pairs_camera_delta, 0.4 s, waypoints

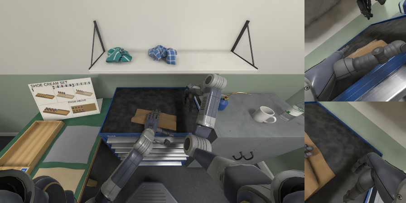R 219 12 667, -14 80 58, -20 -60 78, 63, tips 15 -18 121, 21 60 125, 4 60 125, -14 107 122, -28 103 103. L 26 169 673, 15 38 91, -16 92 -35, 96, tips 122 -3 32, 27 -146 94, 4 -156 99, -17 -145 97, -40 -123 85. Base. Head 0 46. Camera 1549, 0 -70 -72

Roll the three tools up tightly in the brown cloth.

R: position x=-1 y=+0 z=+1 grip=+1 thumb thumb_x=+0 thumb_y=+0 thumb_z=+0 index index_x=+0 index_y=+0 index_z=+0 middle middle_x=+0 middle_y=+0 middle_z=+0 ring ring_x=+0 ring_y=-1 ring_z=+0 little little_x=+0 little_y=+1 little_z=-1 | L: position x=-4 y=-34 z=-4 rotation rx=-10.9 ry=-1.5 rz=+3.0 thumb thumb_x=+0 thumb_y=+0 thumb_z=+1 index index_x=+0 index_y=-1 index_z=-2 middle middle_x=+0 middle_y=-1 middle_z=-2 ring ring_x=+0 ring_y=+0 ring_z=+0 little little_x=+1 little_y=+0 little_z=+0 | base forward=+0 left=+0 turn_left=+0.0
